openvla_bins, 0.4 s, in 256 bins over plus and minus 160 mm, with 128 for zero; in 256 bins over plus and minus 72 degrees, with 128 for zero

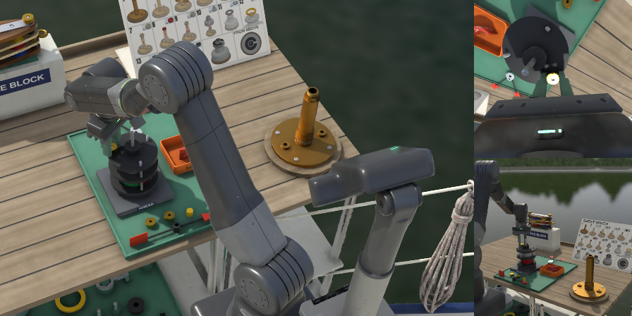R -297 -26 1872, -7 65 76, -50 64 -59, 23. Base. Camera 1580, 6 -65 -76

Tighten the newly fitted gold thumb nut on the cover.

128 128 128 128 128 128 89 128 128 128
